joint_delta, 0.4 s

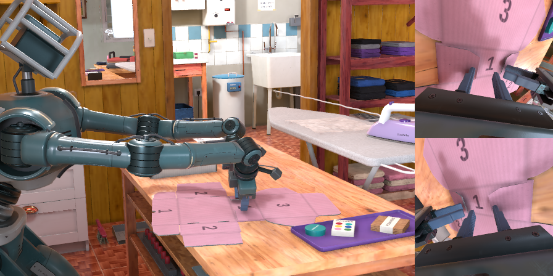R joints 85 15 -92 46 -60 68 -157, 620 -35 38, 0 56 -83, 1 -83 -56, 39. L joints 75 15 -66 47 96 -79 26, 619 52 38, 0 -56 -83, -1 -83 56, 39. Torso joints 271. Base. Camera 411 -1720 577, 6 98 -20, 100 -7 -3

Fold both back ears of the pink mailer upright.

R597475424495443599570501 L602489410495457407557501 T498 B500500500
